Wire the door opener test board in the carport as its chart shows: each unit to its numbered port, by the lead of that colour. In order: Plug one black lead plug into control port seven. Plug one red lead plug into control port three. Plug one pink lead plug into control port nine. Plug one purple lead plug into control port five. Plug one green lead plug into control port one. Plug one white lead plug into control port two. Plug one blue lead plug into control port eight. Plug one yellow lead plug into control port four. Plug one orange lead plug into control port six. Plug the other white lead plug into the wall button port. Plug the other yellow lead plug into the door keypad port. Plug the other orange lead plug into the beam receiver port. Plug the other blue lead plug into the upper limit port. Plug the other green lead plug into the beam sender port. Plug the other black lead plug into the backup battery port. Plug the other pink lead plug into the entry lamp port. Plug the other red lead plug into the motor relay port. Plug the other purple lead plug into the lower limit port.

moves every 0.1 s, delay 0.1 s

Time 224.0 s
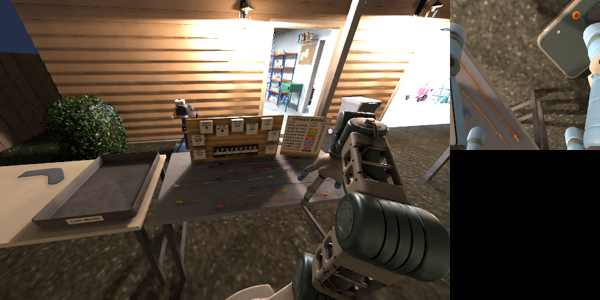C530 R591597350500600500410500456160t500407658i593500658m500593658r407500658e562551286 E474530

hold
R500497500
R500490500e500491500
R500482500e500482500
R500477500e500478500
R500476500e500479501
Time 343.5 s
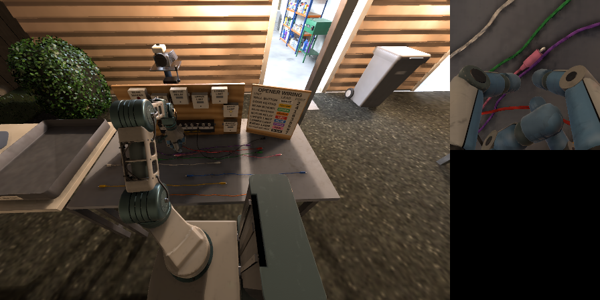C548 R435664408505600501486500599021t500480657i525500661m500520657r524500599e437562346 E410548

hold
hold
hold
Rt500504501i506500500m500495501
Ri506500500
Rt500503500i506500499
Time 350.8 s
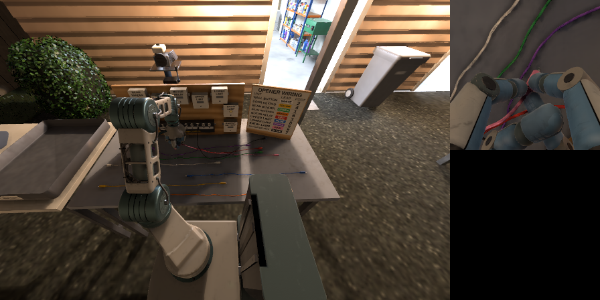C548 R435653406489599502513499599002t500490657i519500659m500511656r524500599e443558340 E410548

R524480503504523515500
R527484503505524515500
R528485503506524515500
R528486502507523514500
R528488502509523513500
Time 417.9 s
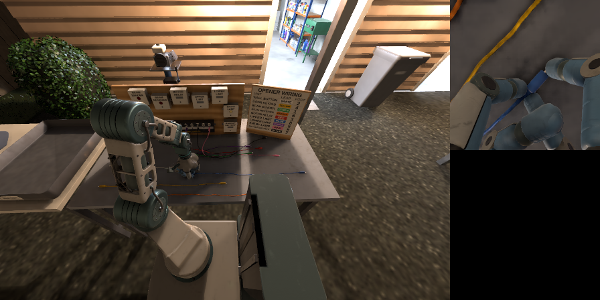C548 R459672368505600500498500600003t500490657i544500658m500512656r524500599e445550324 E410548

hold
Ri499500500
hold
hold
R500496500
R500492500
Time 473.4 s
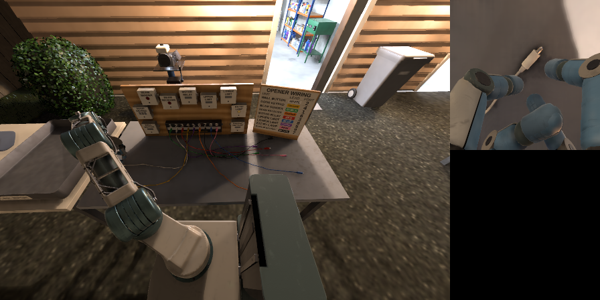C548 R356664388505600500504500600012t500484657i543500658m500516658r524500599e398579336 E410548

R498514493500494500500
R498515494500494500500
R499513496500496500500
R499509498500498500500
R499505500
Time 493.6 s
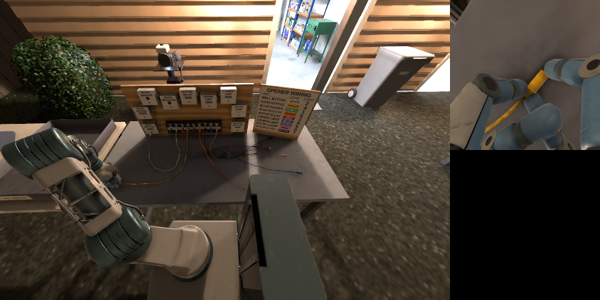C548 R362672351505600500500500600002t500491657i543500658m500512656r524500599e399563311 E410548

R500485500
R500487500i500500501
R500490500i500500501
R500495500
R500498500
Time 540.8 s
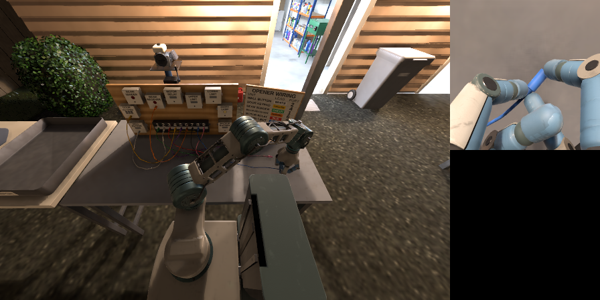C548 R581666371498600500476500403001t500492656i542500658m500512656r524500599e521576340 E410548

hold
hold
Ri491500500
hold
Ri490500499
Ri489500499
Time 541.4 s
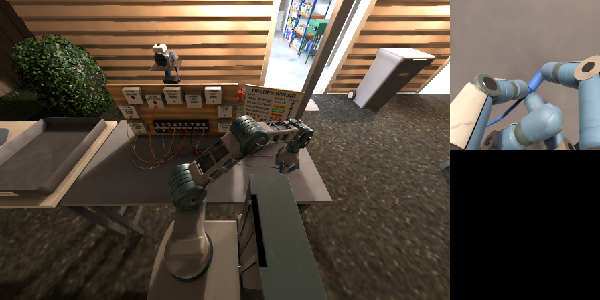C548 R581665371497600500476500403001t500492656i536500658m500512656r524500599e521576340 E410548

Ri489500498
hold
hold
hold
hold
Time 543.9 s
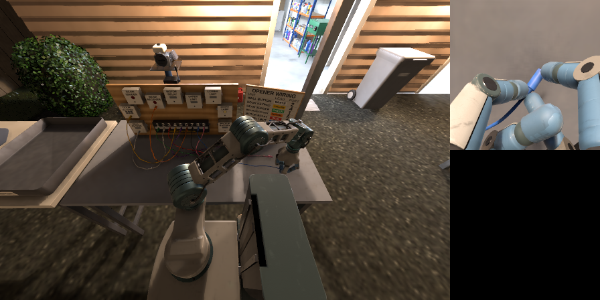C548 R581665371498600500476500403001t500492656i538500658m500512656r524500599e521576340 E410548

R500512500
R500514500
R500512500
R499508500
R499505500
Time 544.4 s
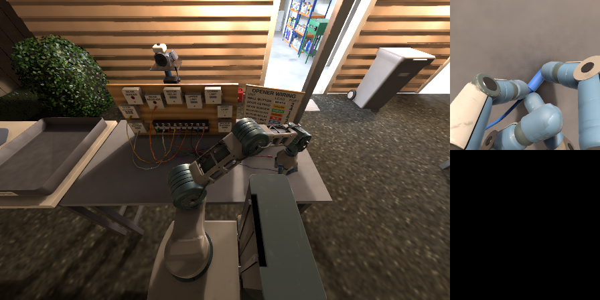C548 R581671371497600500476500403001t500492656i538500658m500512656r524500599e523579341 E410548

R500504500i505500500
R500504500i508500500
Ri510500500
R500502499i507500500
Ri502500501
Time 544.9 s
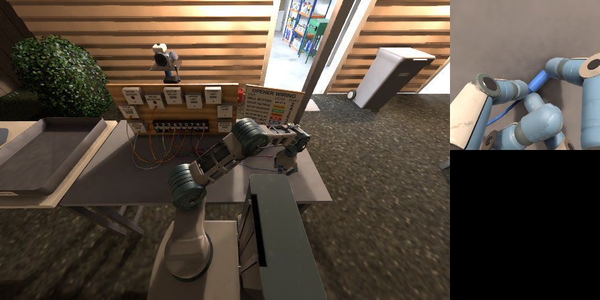C548 R581672371498600500476500403001t500492656i546500658m500512656r524500599e523579341 E410548

Ri495500501
Rt500486503i493500500m500506500
Rt500489501i489500498
Rt500490500m500506500
Rt500494501i494500497
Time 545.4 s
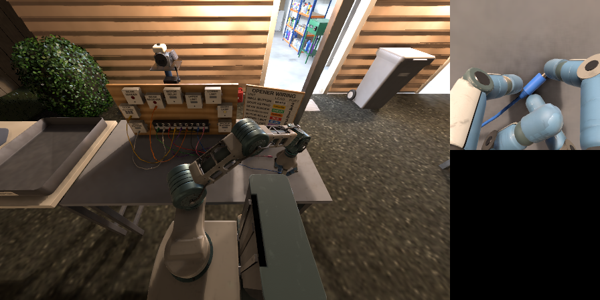C548 R581673371498600500476500403015t500482657i541500658m500516656r524500599e523579341 E410548

Rt500498501i499500498m500499500
Rt500501501i505500499m500499500
Ri506500501
Rt500503500m500499501
Rt500503499
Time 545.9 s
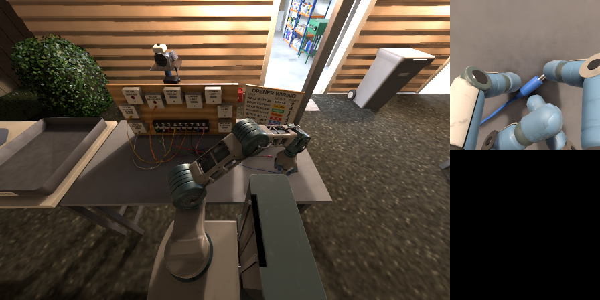C548 R581673371497600500476500403017t500481658i542500656m500517656r524500599e523579341 E410548

Ri501500501m500499501
Rt500502500
hold
Rt500501500
R500498500
R500493500
R498487499
R493484496500500501500
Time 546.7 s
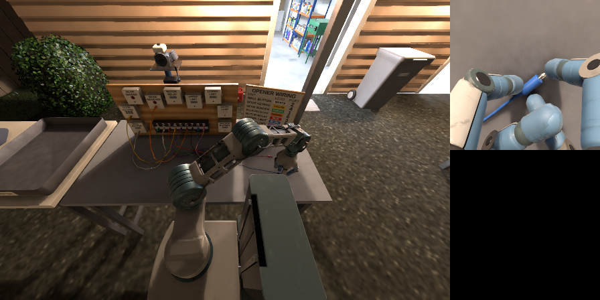C548 R581671371497600500476500403013t500484657i543500658m500516657r524500599e522579341 E410548

R489484494501500502500
R489488494
R492492495500500501500
R496496498
hold
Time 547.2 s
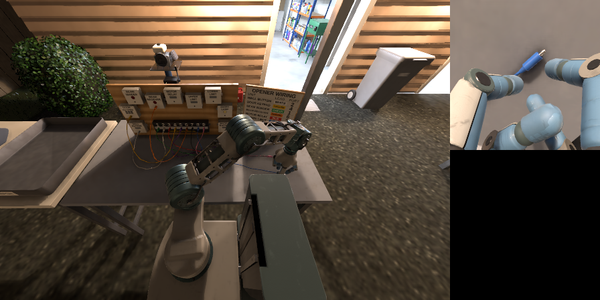C548 R576664368496600501476500403013t500484657i543500658m500516657r524500599e518574338 E410548

hold
R501505503
R502511505500501500500e504510504
R504515506500502500500
R504514507
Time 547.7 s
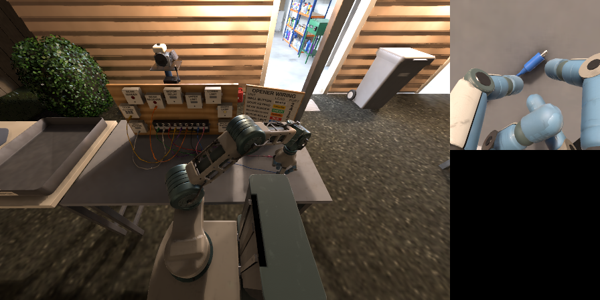C548 R576666369495600501476500403013t500484657i543500658m500516657r524500599e519575339 E410548

R503511505
R502508501
R501505499
R500504499
R500503500
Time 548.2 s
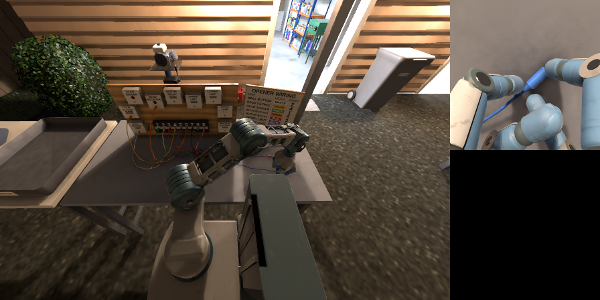C548 R578672371496600501474500403013t500484657i543500658m500516657r524500599e521579341 E410548

Ri499500500
hold
Ri498500500
hold
Ri498500500
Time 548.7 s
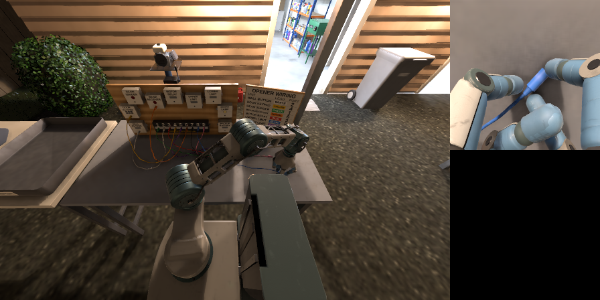C548 R578672371496600501474500403013t500484657i543500657m500516657r524500599e521579341 E410548

R499502500500500499500i498500500
R498502500499500498500
Ri498500500
hold
Ri499500500
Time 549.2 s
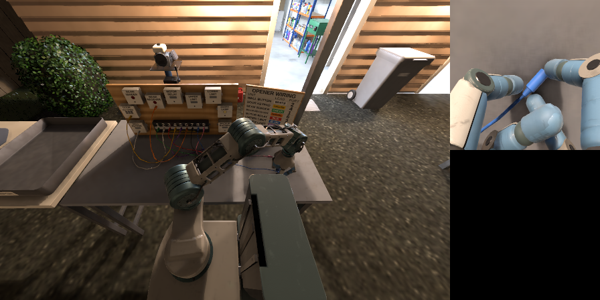C548 R578673371498600500474500403013t500484657i542500657m500516657r524500599e520579341 E410548

R500500500i501500500
Rt500502500i503500500m500497500
Rt500504500i504500501m500495499
Rt500505500i504500501m500495498
Rt500506498i502500500m500494497
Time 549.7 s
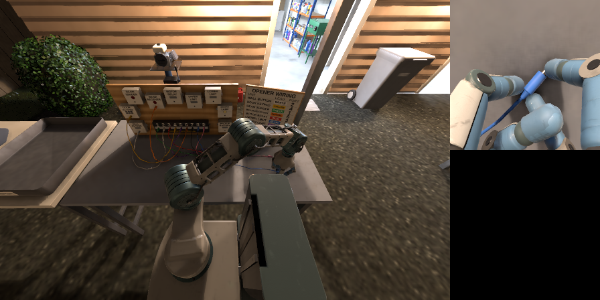C548 R578673371498600500474500403009t500486658i544500658m500514657r524500599e520579341 E410548

Rt500507497i499500500m500494497
Rt500507497i497500499m500494497
hold
Ri497500499m500494497
Ri496500500
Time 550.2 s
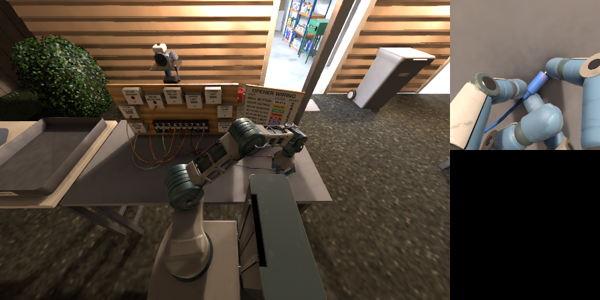C548 R578673371498600500474500403002t500491657i544500658m500511656r524500599e520579341 E410548

Ri496500500
hold
hold
R500497500i502500500
R500493500i503500500
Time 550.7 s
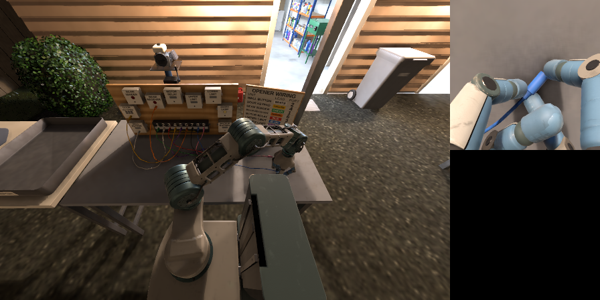C548 R578673371498600500474500403002t500491657i542500658m500511656r524500599e520579341 E410548

R500487500i504500500
R500484500i501500500
R500486500i499500500
R500490500
hold
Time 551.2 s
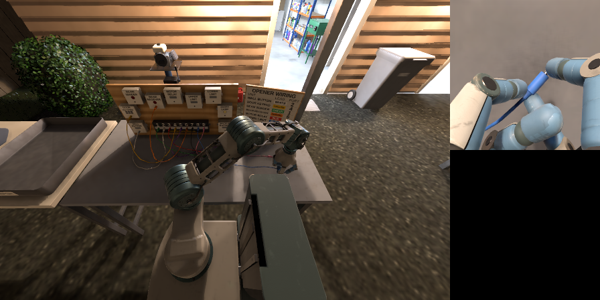C548 R578667371498600500474500403002t500491657i545500658m500511656r524500599e519576340 E410548

hold
hold
Ri491500500
hold
Ri491500500
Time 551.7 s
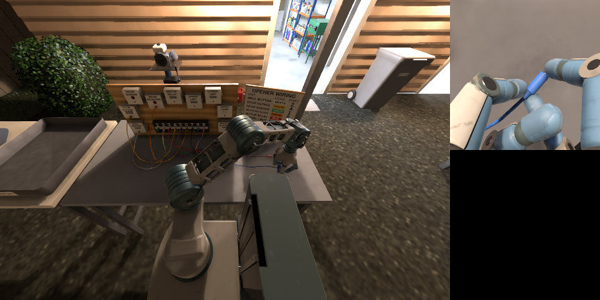C548 R578665371498600500474500403002t500491657i542500658m500511656r524500599e519576340 E410548

Ri490500500
Ri489500499
Ri487500497
hold
hold
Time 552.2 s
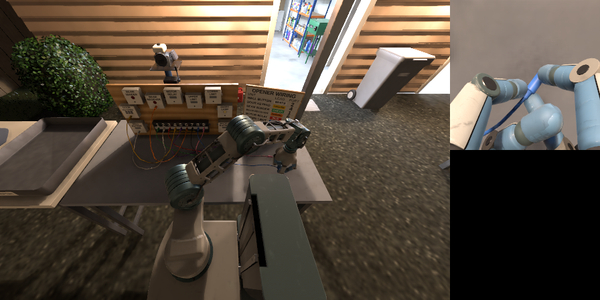C548 R578665371498600500474500403002t500491657i532500658m500511656r524500599e519576340 E410548

hold
Ri497500501
Ri495500501
Ri494500501
Ri493500500
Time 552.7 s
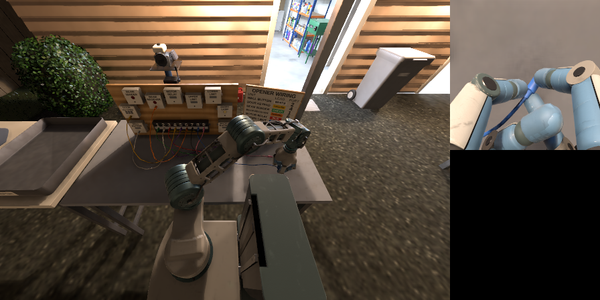C548 R578665371498600500474500403002t500491657i527500658m500511656r524500599e519576340 E410548

Ri493500499
Ri494500497
hold
hold
hold
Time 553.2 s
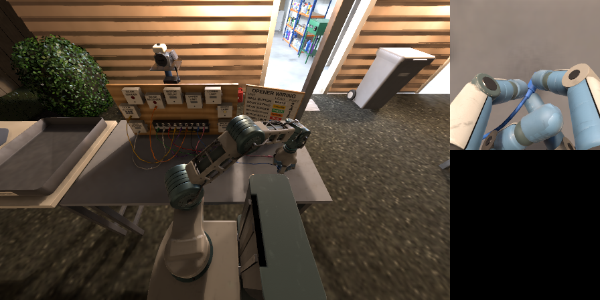C548 R578665371498600500474500403001t500491657i523500658m500511656r524500599e519576340 E410548

hold
hold
hold
R500494500500499499500
R499488500500496498500
R498478500499492496500
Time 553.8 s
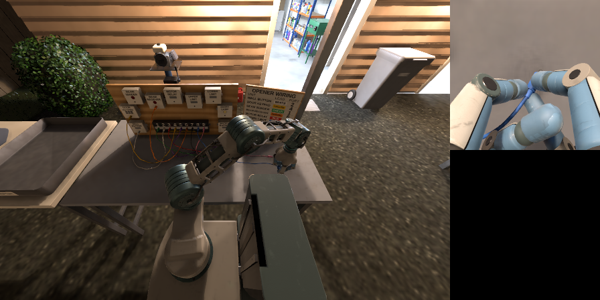C548 R578665371498600500475500403001t500491657i523500657m500511656r524500599e518575340 E410548

R495470501499489494500
R484467502499486492500
R472470503499483490500
R464476505499482490500
R461481506500483491500
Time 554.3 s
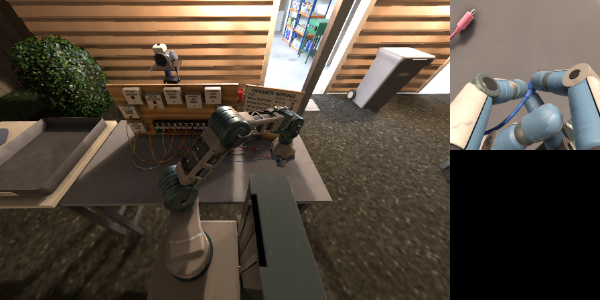C548 R571650372511599501497501400001t500491657i523500657m500511656r524500599e503566338 E410548

R460483506500484491500
R459483505501483491500
R458484505502483491500
R459484505502484491500
R459484505503484492500
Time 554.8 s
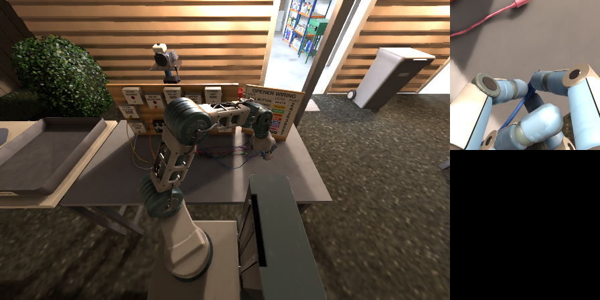C548 R550640375527596509529500404001t500491657i523500657m500511656r524500599e477555330 E410548

R459484505503484492500
R460484504504483492500
R460484504505483493500
R460484504505484493500
R460484505505484493500
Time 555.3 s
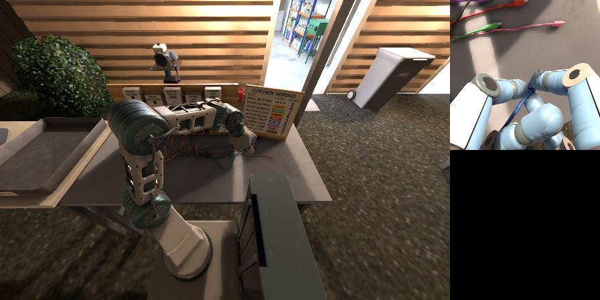C548 R528631378537589526558500418001t500491657i523500657m500511656r524500599e456548315 E410548

R460484505506483494500
R461484504507483494500
R461484505507483495500
R460485506507483495500
R462485509508484496500
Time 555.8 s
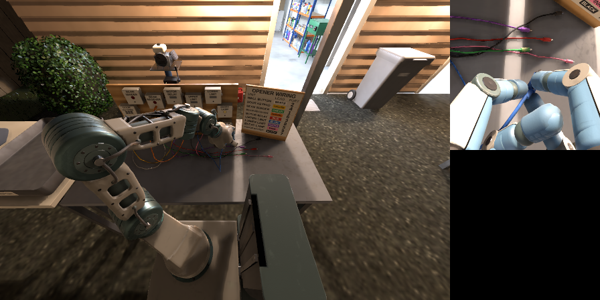C548 R507622382536580548580500440001t500491657i523500657m500511656r524500599e440545298 E410548

R463485512508484496500
R465486517508484497500
R465487521508485497500
R467487524507486498500
R468487525507486498500
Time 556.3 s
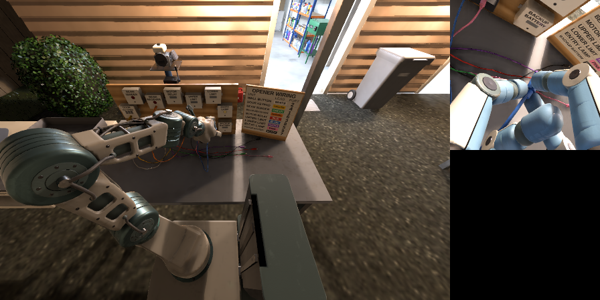C548 R486614390525569568594500466001t500491657i523500657m500511656r524500599e434545289 E410548

R470487526508486499500
R469488526508486499500
R470489526508487499500
R472490526507487500500
R476494527506489501500
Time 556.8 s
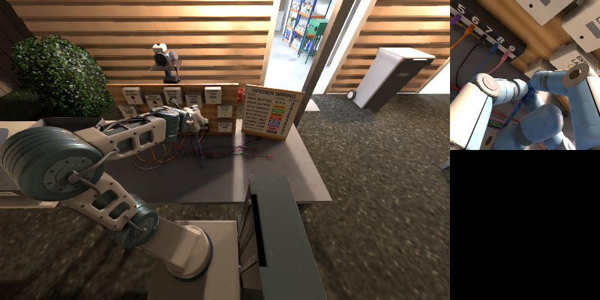C548 R469607404507559581600500491001t500491657i523500657m500511656r524500599e436545291 E410548

R481500528505491500500
R486505527504494500500
R491507526503496500500
R495510524
R497511521501499501500
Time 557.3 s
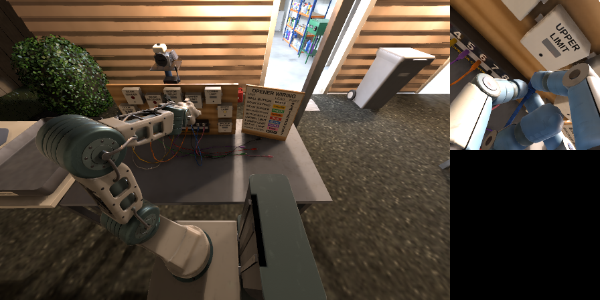C548 R459607419495552585600500506001t500491657i523500657m500511656r524500599e441546302 E410548

R498510517
R499508512
R500504507
hold
hold
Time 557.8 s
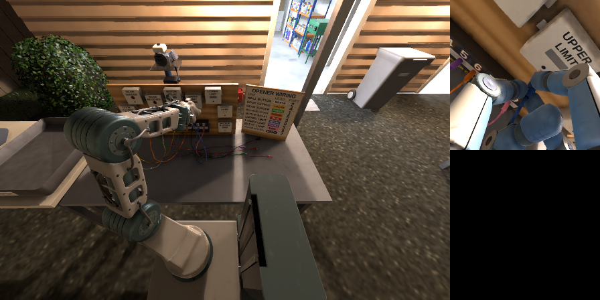C548 R458612427494551586600501507001t500491657i523500657m500511656r524500599e443548310 E410548

R501500499500500499500
hold
hold
R500501504
R501503509
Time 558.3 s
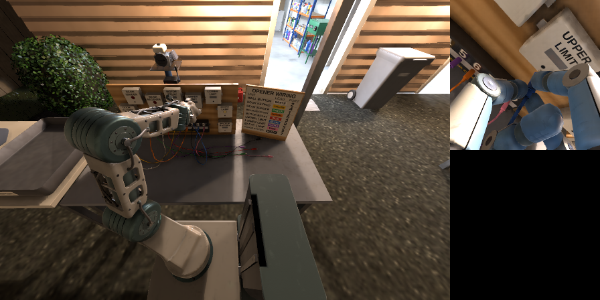C548 R458612427494551586600500507001t500491657i523500657m500511656r524500599e443548310 E410548

R502504511
R503504510
R502504507
R503503505
R502503504
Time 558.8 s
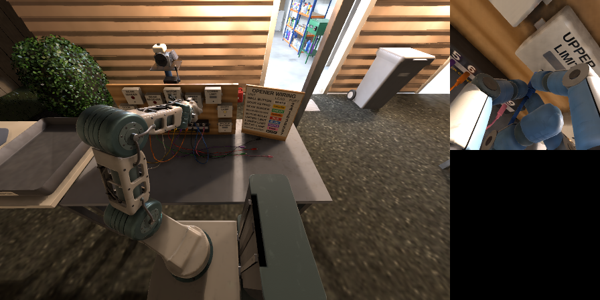C548 R459614432494551586600500507001t500491657i523500657m500511656r524500599e445549315 E410548

R502504504
R501503504
R501502504
R500500504
R499500505
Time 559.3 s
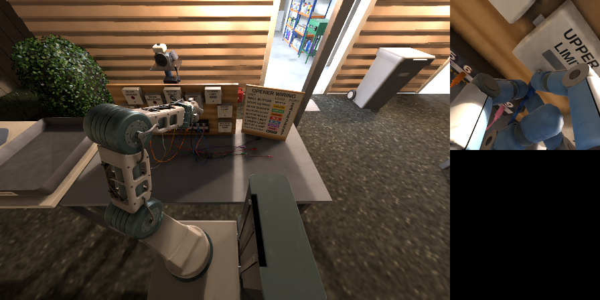C548 R460616434494551586600500507001t500491657i523500657m500511656r524500599e446550317 E410548

hold
R500499503i505500501
Ri508500501
Ri509500501
R500500502i504500501
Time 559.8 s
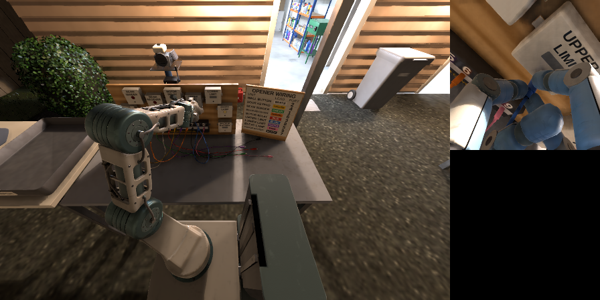C548 R460615435494551586600500507001t500492657i526500658m500511656r524500599e446550318 E410548

Ri499500500
Ri496500500
R500500503
R500499505
R500499506
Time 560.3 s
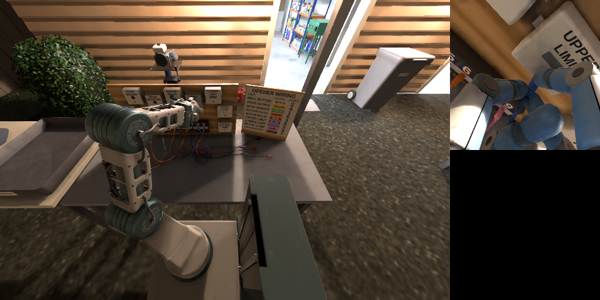C548 R460616435494552585600500507000t500492657i527500658m500511656r524500599e446550318 E410548

R500498506
R500498507500499500500
R500498508
R500499509500500500500
R499498509
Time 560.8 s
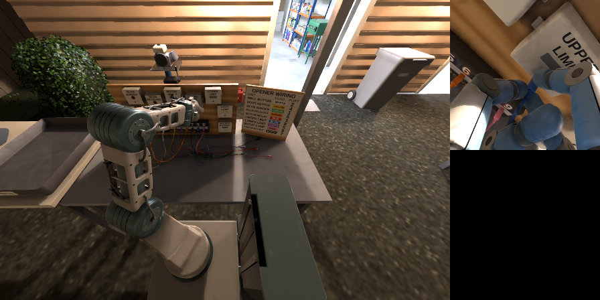C548 R460615436494552585600500507000t500492656i527500658m500511655r524500599e447551319 E410548

hold
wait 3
R500499503
R500499501
R499499500
R499499499
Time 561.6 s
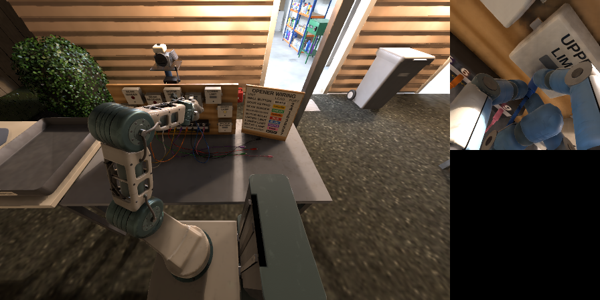C548 R460615436494552585600500507000t500492656i527500658m500511655r524500599e447551319 E410548

R500499499
R500499499
hold
hold
Rt500491499m500506500
hold
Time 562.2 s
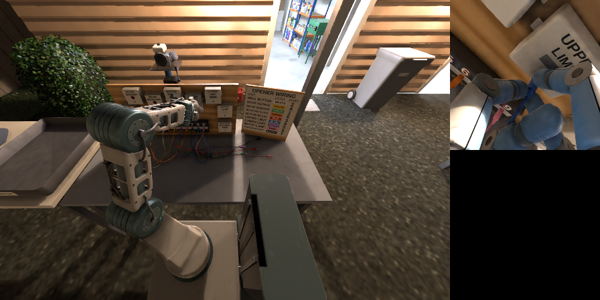C548 R460615436494552585600500507001t500491656i527500658m500511656r524500599e447551319 E410548

Rt500491499m500506500
Rt500490502m500507500
R500501500t500495502m500504501
Rt500499502
hold
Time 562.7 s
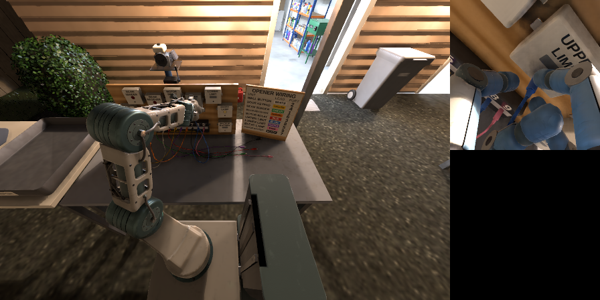C548 R460615436494552585600500507024t500478657i527500658m500520656r524500599e447550319 E410548

Rt500502500m500500501
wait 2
R500496494
R501492487
R503487475499501500500
R506485464498502500500
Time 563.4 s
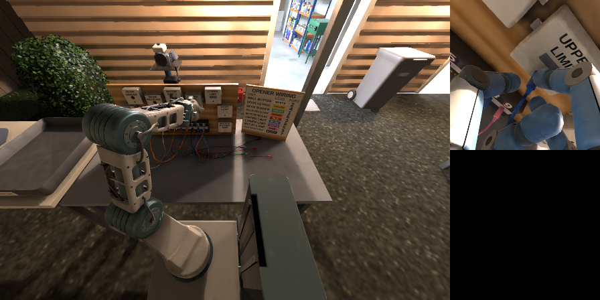C548 R460614433494552585600500507022t500480658i527500658m500521657r524500599e446550316 E410548

R512491454495507500500
R519500449491512500500
R522508447488515500500
R525513448487516501500
R527515449487517502500
